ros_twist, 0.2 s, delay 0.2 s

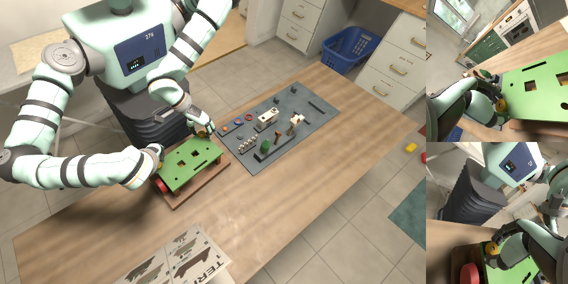R 433 -207 121, 0 0 -100, -63 78 0, 28, tips 13 19 104, 20 60 105, 5 60 105. L 439 -39 122, 0 0 -100, -82 -58 0, 28, tips 13 -19 104, 20 -60 105, 5 -59 105. Base. Camera 767 -285 699, -40 37 -84, 69 73 -1

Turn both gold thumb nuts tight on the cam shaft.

right_twist: {linear: {x: -0.001, y: 0.002, z: -0.002}, angular: {x: 0.00, y: 0.00, z: 0.00}}
right_gripper: {position: 0.012}
right_thumb: {thumb_x: 0.006, thumb_y: 0.050, thumb_z: -0.015}
right_index: {index_x: -0.005, index_y: -0.018, index_z: -0.005}
right_middle: {middle_x: 0.000, middle_y: -0.024, middle_z: -0.011}
left_twist: {linear: {x: 0.000, y: 0.002, z: -0.003}, angular: {x: 0.00, y: 0.00, z: 0.00}}
left_gripper: {position: 0.013}
left_thumb: {thumb_x: 0.006, thumb_y: -0.041, thumb_z: -0.015}
left_index: {index_x: -0.005, index_y: 0.013, index_z: -0.005}
left_middle: {middle_x: 0.000, middle_y: 0.023, middle_z: -0.013}
cmd_vel: {linear: {x: 0.000, y: 0.000}, angular: {z: 0.00}}
